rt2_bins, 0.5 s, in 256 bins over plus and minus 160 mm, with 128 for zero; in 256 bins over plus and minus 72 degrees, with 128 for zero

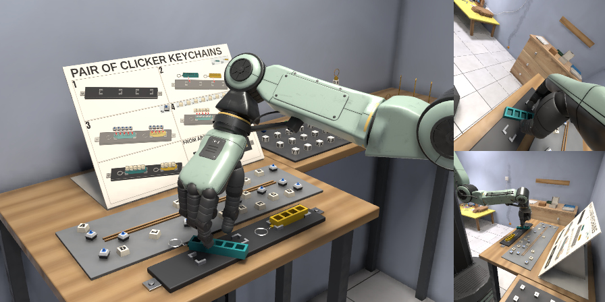R 477 293 50, 1 -2 -100, -39 92 -2, 18, tips 19 30 149, 20 82 150, 8 52 89, -14 49 80. Base. Camera -148 647 486, 80 -47 -38, -51 -86 0

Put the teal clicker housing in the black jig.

0 128 127 132 129 128 60 216 128 128 128 128 128 128 128 128 128 128 128 128 128 128 128
